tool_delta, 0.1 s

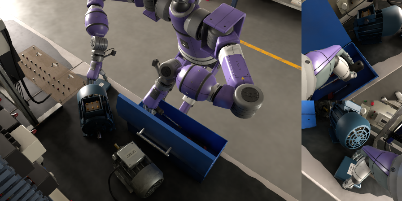R -248 969 828, 16 98 -9, -48 -1 -88, 83, tips 15 -2 124, 21 96 125, 4 96 125, -12 96 122. L 24 851 618, 9 96 24, 67 -24 70, 24, tips 14 -26 124, 19 -64 125, 4 -65 125, -13 -62 122. Camera 985, 2 80 60, 100 -2 0

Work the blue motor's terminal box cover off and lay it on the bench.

R502500489501500500502t500500501i500503500m500503500r500503500 L495488546501500500485t503458480i501526489m501513494r501509497
